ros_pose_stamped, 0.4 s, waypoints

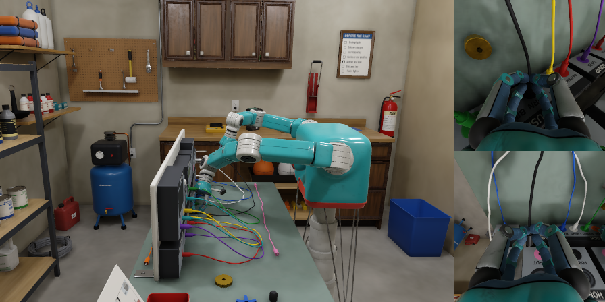R 486 -156 180, 25 2 -97, 61 77 18, 7, tips 0 -6 121, 9 0 123, 0 14 123, -14 0 124. L 568 179 46, 17 58 -80, -76 60 27, 10, tips 0 9 122, 9 0 122, 0 -14 123, -14 0 124. Base. Camera 363 1468 626, 6 -97 -24, -100 -7 2
right_pose: {position: {x: 0.4864, y: -0.1562, z: 0.1798}, orientation: {x: 0.335, y: 0.933, z: 0.053, w: 0.117}}
right_gripper: {position: 0.0073}
right_thumb: {thumb_x: 0.0000, thumb_y: -0.0062, thumb_z: 0.1210}
right_index: {index_x: 0.0090, index_y: 0.0000, index_z: 0.1226}
right_middle: {middle_x: 0.0000, middle_y: 0.0145, middle_z: 0.1234}
right_ring: {ring_x: -0.0136, ring_y: 0.0000, ring_z: 0.1235}
left_pose: {position: {x: 0.5685, y: 0.1794, z: 0.0462}, orientation: {x: -0.378, y: 0.870, z: 0.242, w: 0.204}}
left_gripper: {position: 0.0098}
left_thumb: {thumb_x: 0.0000, thumb_y: 0.0092, thumb_z: 0.1216}
left_index: {index_x: 0.0090, index_y: 0.0000, index_z: 0.1219}
left_middle: {middle_x: 0.0000, middle_y: -0.0140, middle_z: 0.1232}
left_ring: {ring_x: -0.0145, ring_y: 0.0000, ring_z: 0.1235}
base: {forward: 0.0000, left: 0.0000, turn_left: 0.000}

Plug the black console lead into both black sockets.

right_pose: {position: {x: 0.4872, y: -0.1563, z: 0.1793}, orientation: {x: 0.335, y: 0.933, z: 0.053, w: 0.117}}
right_gripper: {position: 0.0000}
right_thumb: {thumb_x: 0.0000, thumb_y: 0.0069, thumb_z: 0.1124}
right_index: {index_x: -0.0151, index_y: 0.0000, index_z: 0.1054}
right_middle: {middle_x: 0.0000, middle_y: -0.0121, middle_z: 0.1063}
right_ring: {ring_x: 0.0130, ring_y: 0.0000, ring_z: 0.1063}
left_pose: {position: {x: 0.5822, y: 0.1800, z: 0.0484}, orientation: {x: -0.376, y: 0.870, z: 0.240, w: 0.209}}
left_gripper: {position: 0.0000}
left_thumb: {thumb_x: 0.0000, thumb_y: -0.0058, thumb_z: 0.1119}
left_index: {index_x: -0.0140, index_y: 0.0000, index_z: 0.1054}
left_middle: {middle_x: 0.0000, middle_y: 0.0124, middle_z: 0.1059}
left_ring: {ring_x: 0.0120, ring_y: 0.0000, ring_z: 0.1058}
base: {forward: 0.0001, left: 0.0000, turn_left: 0.000}
